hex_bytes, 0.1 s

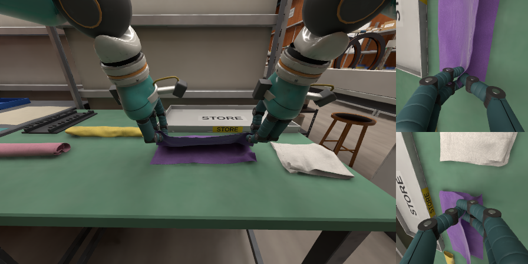R 132 148 291, -8 90 42, -4 42 -91, 0, tips 0 -4 145, 12 -1 146, -12 4 148. L -91 151 295, 8 90 42, 4 42 -91, 0, tips 0 4 146, 12 -5 148, -12 -2 147. Base. Head 0 26. Camera 211, 0 43 90, 100 0 0

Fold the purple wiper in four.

80E86083F8748007ECFFF8008008008008008008008008007F485D8468697EE7FCFFF800800800800800800800800800800800800800800
